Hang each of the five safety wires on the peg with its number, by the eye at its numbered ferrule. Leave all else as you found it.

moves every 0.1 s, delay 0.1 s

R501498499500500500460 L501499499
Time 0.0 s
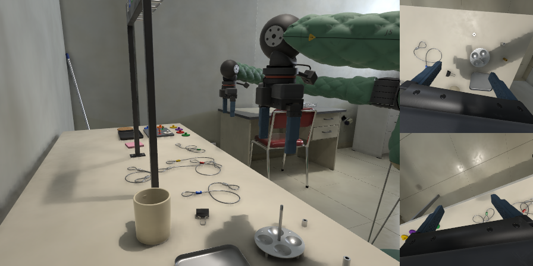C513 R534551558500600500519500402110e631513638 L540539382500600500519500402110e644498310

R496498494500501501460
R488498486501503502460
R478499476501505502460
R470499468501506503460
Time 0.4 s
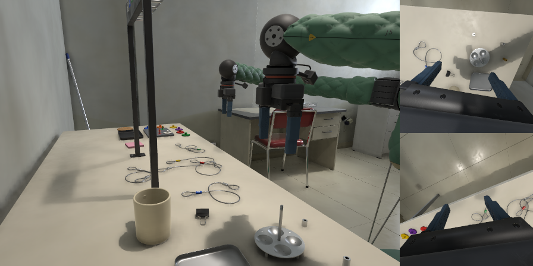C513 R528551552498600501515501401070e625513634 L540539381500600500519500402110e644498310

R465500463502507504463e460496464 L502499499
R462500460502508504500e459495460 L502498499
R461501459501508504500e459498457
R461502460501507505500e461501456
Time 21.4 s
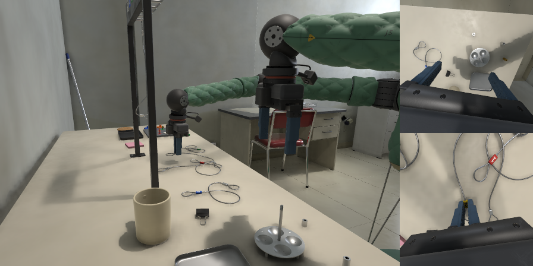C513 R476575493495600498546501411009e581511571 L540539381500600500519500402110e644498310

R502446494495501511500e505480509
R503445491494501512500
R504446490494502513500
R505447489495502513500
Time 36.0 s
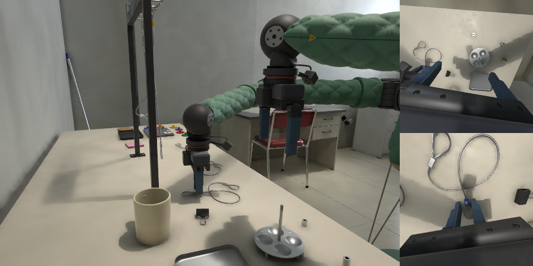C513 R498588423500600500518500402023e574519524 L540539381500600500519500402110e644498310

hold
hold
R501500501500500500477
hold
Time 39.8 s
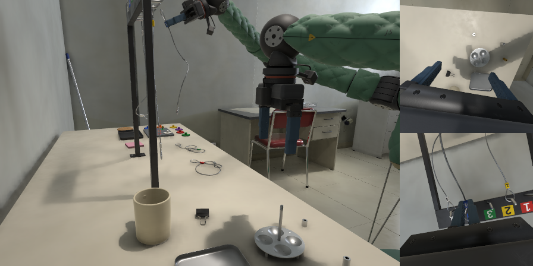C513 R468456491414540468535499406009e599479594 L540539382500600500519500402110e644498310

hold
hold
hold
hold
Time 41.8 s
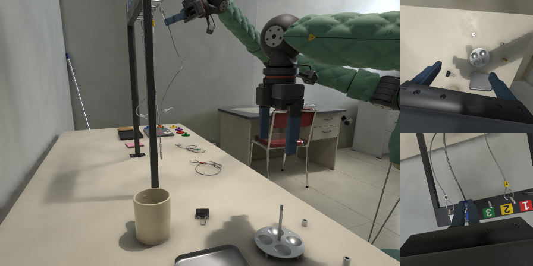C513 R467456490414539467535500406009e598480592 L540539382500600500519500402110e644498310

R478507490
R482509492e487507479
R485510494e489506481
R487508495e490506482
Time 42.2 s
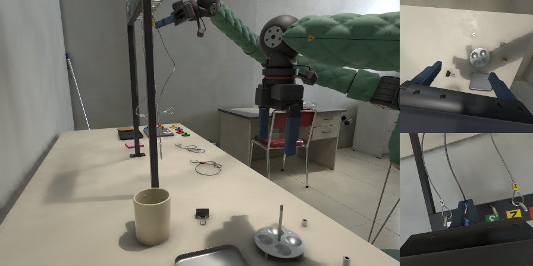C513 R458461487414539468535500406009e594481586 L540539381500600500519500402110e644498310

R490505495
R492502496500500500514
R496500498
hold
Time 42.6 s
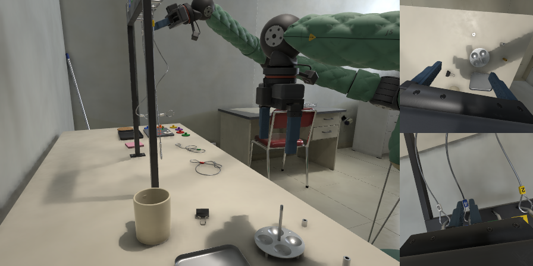C513 R454463485414539467536500407023e592481582 L540539381500600500519500402110e644498310

hold
hold
hold
hold
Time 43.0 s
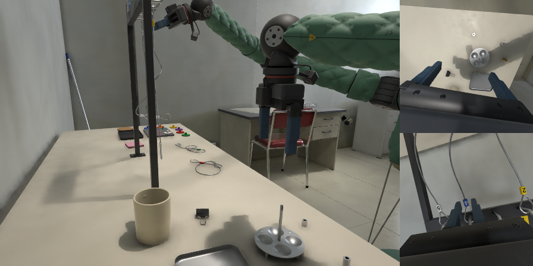C513 R454463485414539467536500407023e592481582 L540539381500600500519500402110e644498310

hold
hold
hold
hold
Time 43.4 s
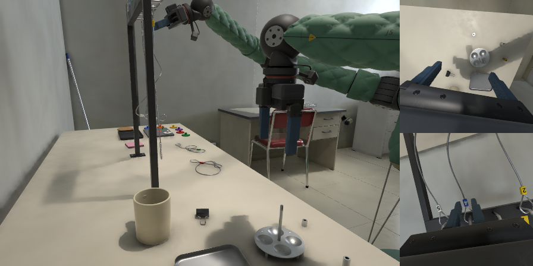C513 R454463485414539467536500407023e592481582 L540539381500600500519500402110e644498310

hold
hold
hold
R501498501
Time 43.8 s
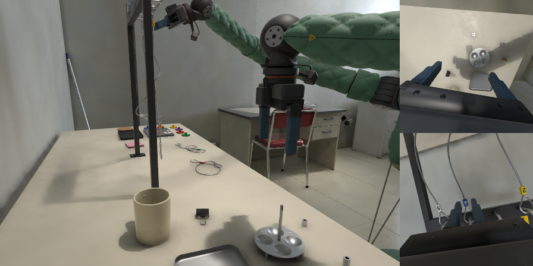C513 R454463485414539467536500407023e592481582 L540539381500600500519500402110e644498310

hold
hold
hold
hold
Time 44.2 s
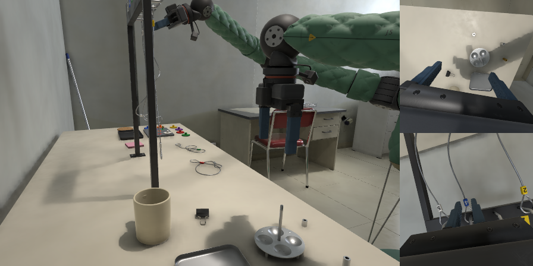C513 R453463486414539467535500407023e592481582 L540539381500600500519500402110e644498310

hold
hold
hold
hold
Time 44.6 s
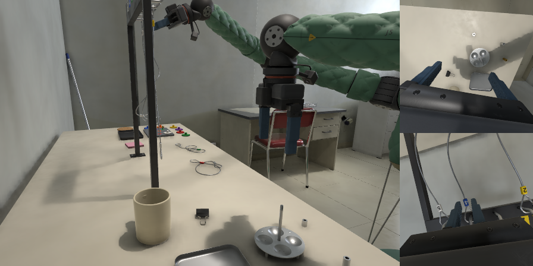C513 R453463485414539467535500407023e592481582 L540539381500600500519500402110e644498310

R512501505500500501510
R523505511
R532514520500501497500
R534523524501501492500e512507526
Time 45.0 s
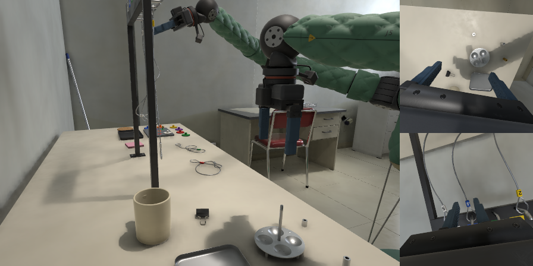C513 R461466490414540468535500406033e596484591 L540539381500600500519500402110e644498310

R533533528502501488500
R531539529503501485500
R527545529503502484500
R524547529503502484500e507513516
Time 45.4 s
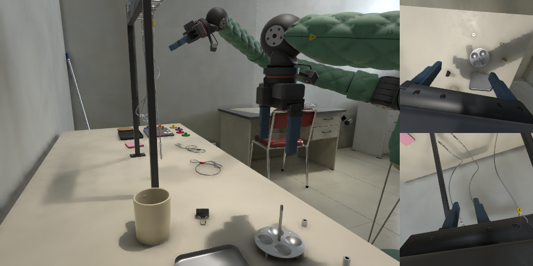C513 R474482502423557471532496405033e602488604 L540539381500600500519500402110e644498310

R522548528503502483500e506512513
R521548527504502483500e504513510
R519551526504502484500e502515508
R517553525504502484500e500516506
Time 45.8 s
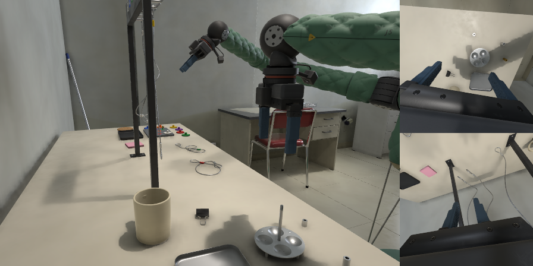C513 R482504514437574477528494404033e607492612 L540539382500600500519500402110e644498310

R516553523504502484500e498515503
R514552521504503484500e497513500
R514554520504503484500
R512553518504503485500
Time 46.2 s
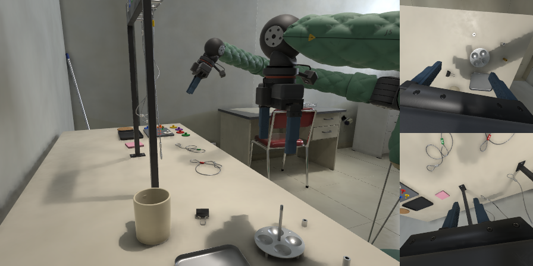C513 R488527524455588483523493403033e608498615 L540539382500600500519500402110e644498310

R511553516505503485500
R511555515505503485500e489513490
R510555512505503485500
R509553511505503485500
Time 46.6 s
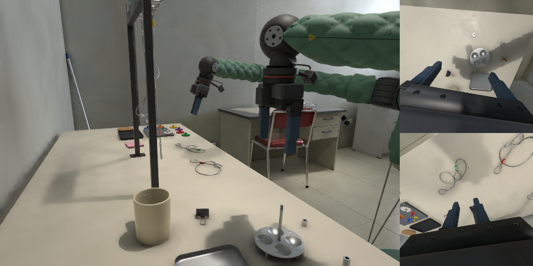C513 R492551530475596491517495402033e606504614 L540539382500600500519500402110e644498310

R508552508505503485500
R506549506505503486500e481516478
R505541504505503488500e481513477
R504527501504502491500e485510480
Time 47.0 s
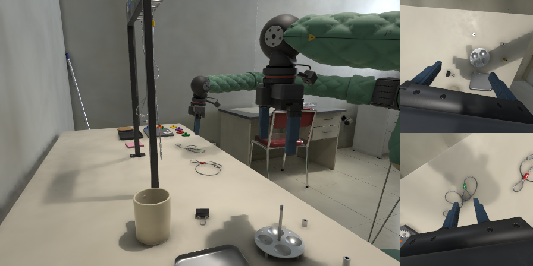C513 R495573533495600498512499401033e601510608 L540539382500600500519500402110e644498310

R503514500502501495500
hold
hold
hold
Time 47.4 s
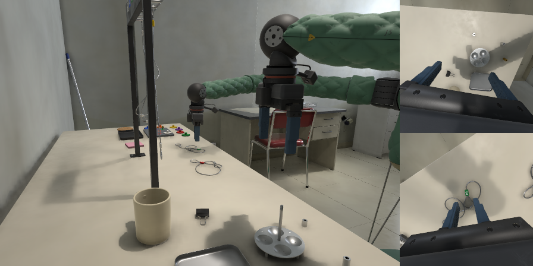C513 R495577533499600500512500401033e600511607 L540539382500600500519500402110e644498310

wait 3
R501498499
hold
hold
R504509498500503500490
R507519498500505499500
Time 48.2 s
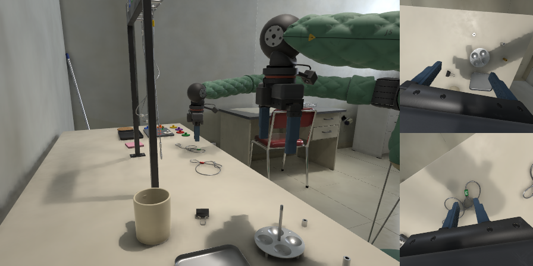C513 R495577533499600500511500401033e599511606 L540539382500600500519500402110e644498310

R507524499500506499500
R504520500500506500500
R502515500500504500500
R501509499
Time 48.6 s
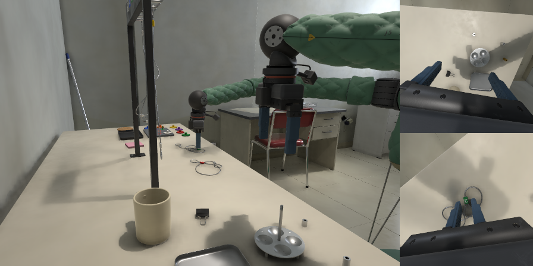C513 R497587533500600500503500400023e599516607 L540539382500600500519500402110e644498310

R501503499
hold
hold
R501499499500500500477
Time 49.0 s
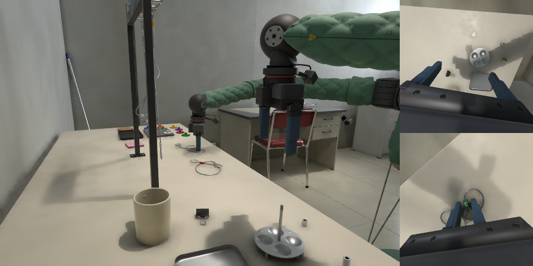C513 R497589533500600500502500400023e599516607 L540539382500600500519500402110e644498310

hold
hold
hold
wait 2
R501488499e496495493
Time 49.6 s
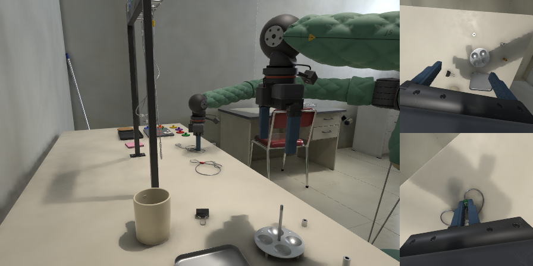C513 R497589533500600500502500400009e599516607 L540539382500600500519500402110e644498310

R501474498500500501500
R500458496499499504500
R500450494498498506500
R498445490497497510500e503485502
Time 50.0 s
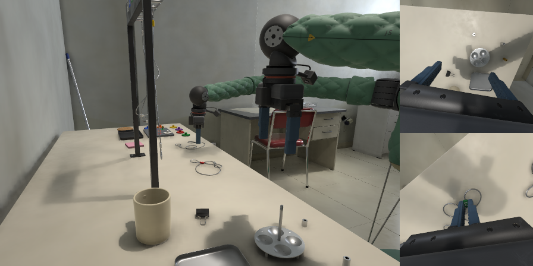C513 R496574531495600498504498400009e601511609 L540539382500600500519500402110e644498310

R496443487496496512500e504482502
R496442483495496513500
R496445480495496513500
R494445478496496514500
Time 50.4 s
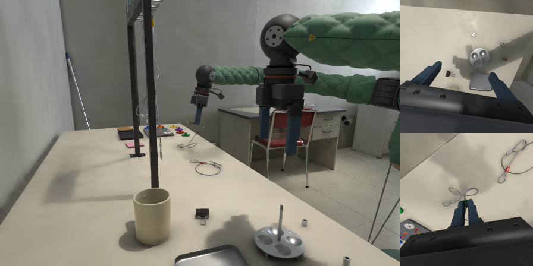C513 R494551525477597491510493401009e604503611 L540539382500600500519500402110e644498310

R494445476496496514500e497486493
R495446474496497514500e496485491
R495447472497497514500e494488489
R494446470497496514500e492488486
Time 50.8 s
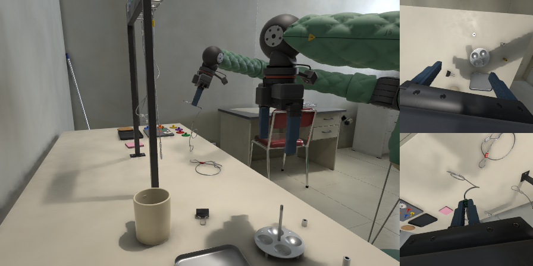C513 R491529514459590485517491402009e605497610 L540539382500600500519500402110e644498310

R493448469497496514500e491487484
R492448468497496514500e491486482
R492448468497497515500
R492449468497497515500
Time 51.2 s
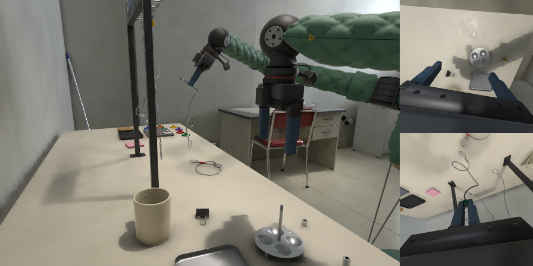C513 R488507501443579479524491403009e603490605 L540539382500600500519500402110e644498310

R491448468497497515500
R490449468497497514500e488487476
R489449470498497514500e489485475
R489447470498497515500e489485474
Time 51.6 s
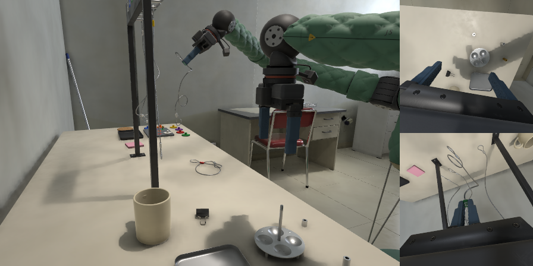C513 R483486488429565473530493405009e600483598 L540539382500600500519500402110e644498310

R488446472498498515500
R487447477498498515500
R486450480498498515500e491491477
R488458488498499513500
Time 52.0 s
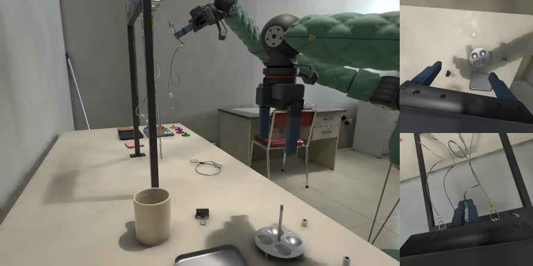C513 R476464478418548469534498406009e597477589 L540539381500600500519500402110e644498310

R492468493499499510500
R496481497499499506500
hold
hold
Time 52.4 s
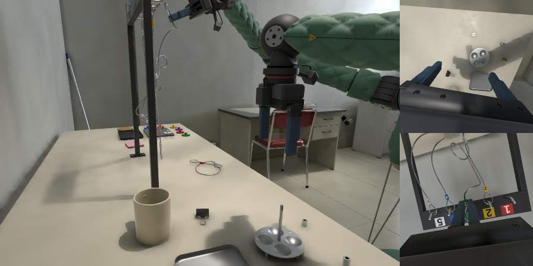C513 R474456475414540467535500406009e596476587 L540539381500600500519500402110e644498310

hold
hold
hold
R502498501
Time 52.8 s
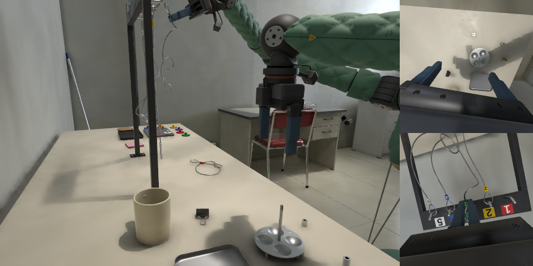C513 R474456475414540467535499406009e596476587 L540539381500600500519500402110e644498310

hold
R502498501
hold
hold
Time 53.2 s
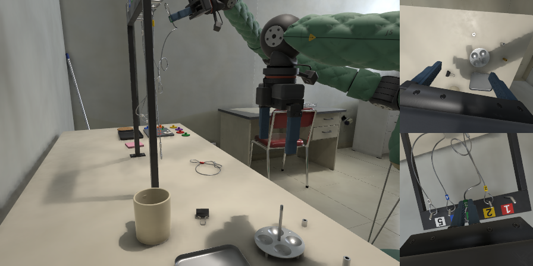C513 R474456476414540467535499406009e596476587 L540539381500600500519500402110e644498310

hold
hold
hold
hold
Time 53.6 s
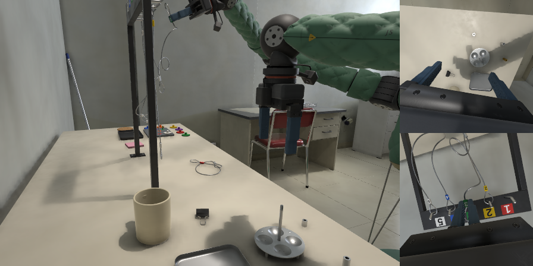C513 R474456476414540467535499406009e596476587 L540539381500600500519500402110e644498310

hold
hold
hold
hold
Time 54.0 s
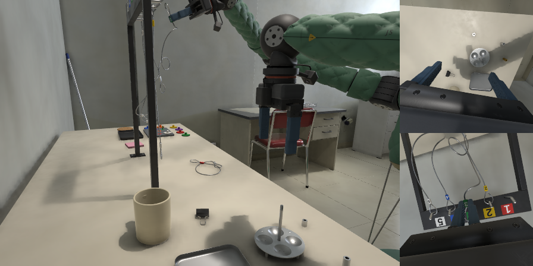C513 R474456476414540467535499406009e596476587 L540539381500600500519500402110e644498310

hold
hold
hold
hold
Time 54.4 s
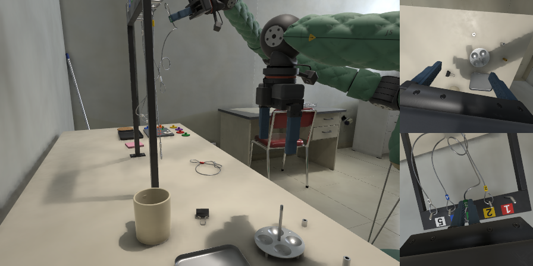C513 R474456476414540467535499406009e596476587 L540539381500600500519500402110e644498310

hold
hold
hold
hold
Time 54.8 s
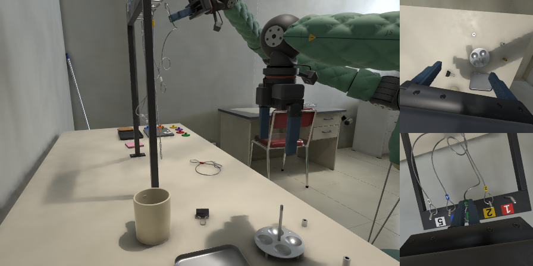C513 R474456476414540467535499406009e596476587 L540539381500600500519500402110e644498310

hold
R500498499
R490500496500500501500
R480503492
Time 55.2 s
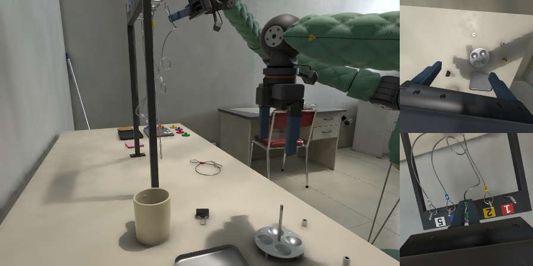C513 R472456475414539467535500406009e596476586 L540539381500600500519500402110e644498310

R478507490
R481510492e488506478
R485509494
R487507495
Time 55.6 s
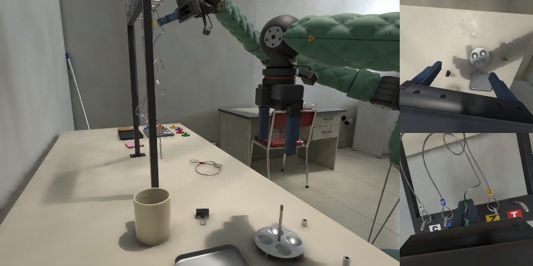C513 R463461472414539467535500406009e592478579 L540539381500600500519500402110e644498310

R490505496
R492504496500500501514
R496501498
hold
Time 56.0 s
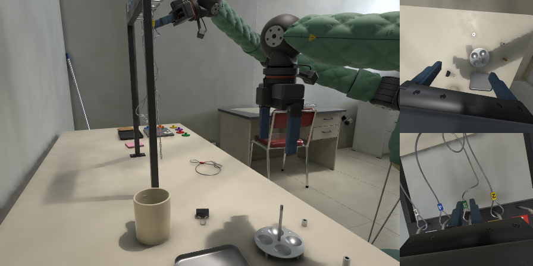C513 R459463470414538467535500406023e590479576 L540539381500600500519500402110e644498310

hold
hold
hold
hold
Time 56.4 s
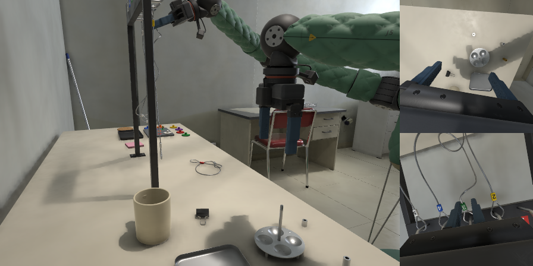C513 R459463470414538467535500406023e590479576 L540539381500600500519500402110e644498310

hold
hold
hold
hold
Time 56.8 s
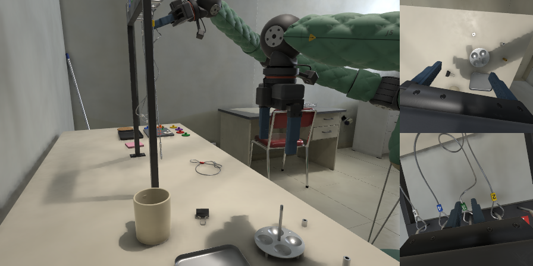C513 R459463470414538467535500406023e590479576 L540539381500600500519500402110e644498310

hold
hold
hold
hold
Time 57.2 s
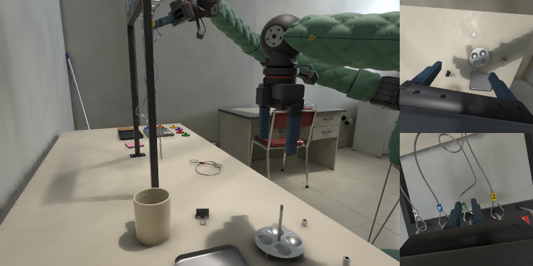C513 R459463470414538467535500406023e590479576 L540539381500600500519500402110e644498310

hold
hold
hold
R511501504500501499510
R522506508500501498500
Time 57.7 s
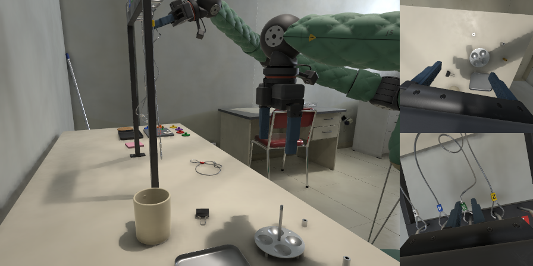C513 R459463470414539468535500406023e591479577 L540539381500600500519500402110e644498310

R531514513499501495500e506506519
R534524515499502491500e506506519
R534534514498503487500e504511517
R532544512497504483500e502514513
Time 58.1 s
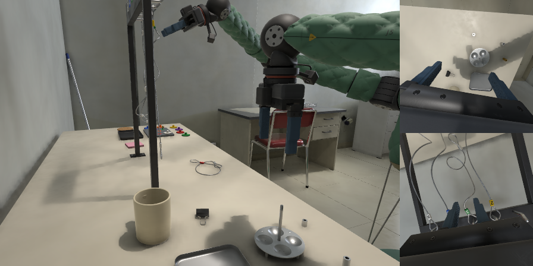C513 R472471475417546469532496405033e595481589 L540539381500600500519500402110e644498310

R526548511497506482500e499514507
R523551510498506482500e497515504
R521551509498506482500e495516501
R519552508499507482500e494516498
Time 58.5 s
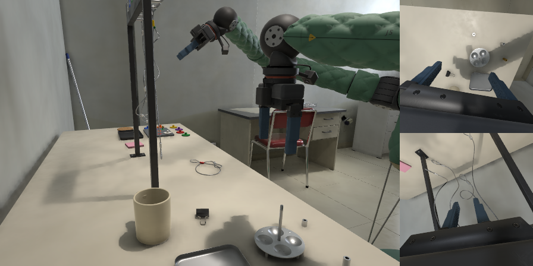C513 R483492480428564474522485404033e597486594 L540539381500600500519500402110e644498310

R517552507499508482500e493517496
R515553507499508482500e492519495
R513552506500508483500e491518492
R512553506500508483500e490517490
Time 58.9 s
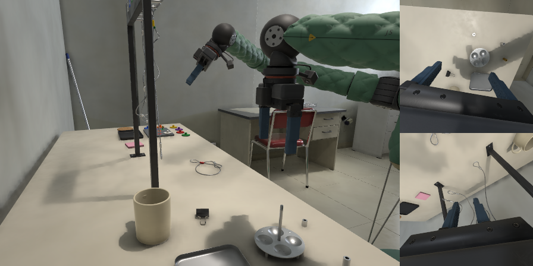C513 R489515483444580479506479402033e595492594 L540539381500600500519500402110e644498310

R512553505501509483500e489518488
R511552504501509484500e488519486
R509551503502510484500e488520484
R509552504502510484500e486521481
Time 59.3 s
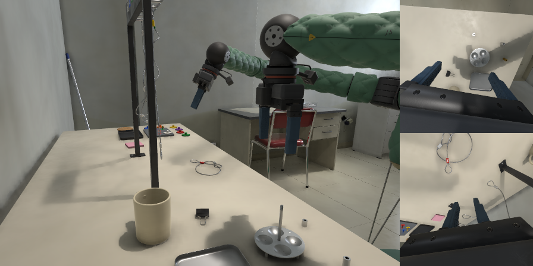C513 R493538485463592486488481403033e592499592 L540539381500600500519500402110e644498310

R508552503503510484500e486520479
R507550504503510485500
R507549502503510485500
R506546502504510485500
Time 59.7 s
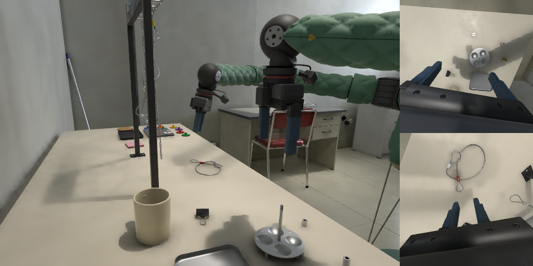C513 R496561487484598494470489405033e588507586 L540539381500600500519500402110e644498310

R505538502504509488500e487519475
R504527501503507491500e490514479
R503513501502504495500e492509483
hold
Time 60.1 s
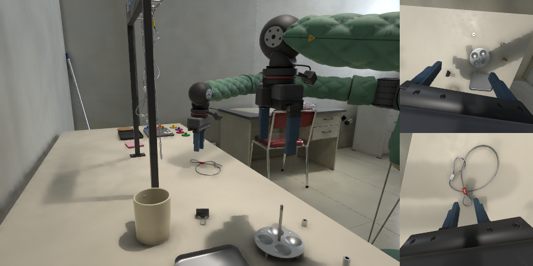C513 R498576487500600500458500409033e585511580 L540539381500600500519500402110e644498310

hold
hold
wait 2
R500499500
hold
